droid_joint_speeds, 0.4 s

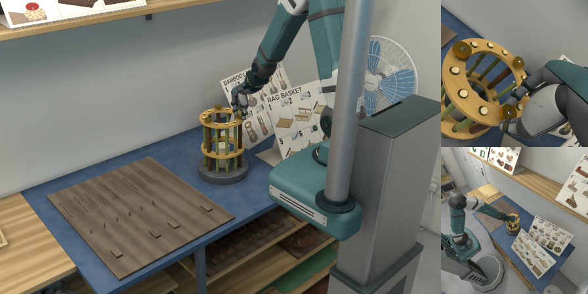R joints 10 15 131 -3 0, 522 -70 1096, 0 0 -100, 98 -19 0, 9, tips 12 30 125, 19 64 126, 7 45 69. Torso joints 778. Base. Camera -541 906 1764, 67 -56 -48, -65 -76 -2

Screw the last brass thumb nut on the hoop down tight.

[0.00, 0.00, 0.00, 0.00, 0.00, 0.88, -0.002, -0.039, 0.008, -0.009, 0.038, 0.008, 0.000, 0.000, 0.000, 0.000, 0.000, 0.000, 0.000]
